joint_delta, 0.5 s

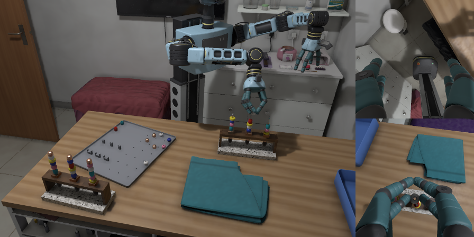R joints 109 39 -104 91 -114 89 1, 615 -262 1073, 47 -41 -78, -65 -76 0, 0, tips 19 -8 131, 19 4 131, -19 16 131, -19 -16 131. L joints 114 27 -96 63 -74 104 -54, 562 185 1139, 0 0 -100, 0 -100 0, 112, tips 19 66 131, 19 -66 131, -19 -66 131, -19 66 131. Torso joints 691. Base. Camera 1225 -1138 1657, -67 53 -52, 62 78 0

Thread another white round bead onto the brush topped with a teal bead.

R476388509388485449449500t500502499i500496498m500494498r500506498 L500501500501501500501500 B500500500
